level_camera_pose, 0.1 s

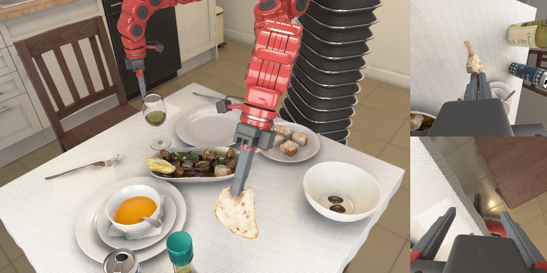R -259 591 1057, 0 100 0, -20 0 98, 80. L 35 497 467, -28 87 -41, -49 -50 -72, 2. Camera 641, -4 61 79, 100 6 0
R435648514500600500480500598080 L509624367472587459451450428002

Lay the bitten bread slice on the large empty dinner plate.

L508623371469587461447450432006
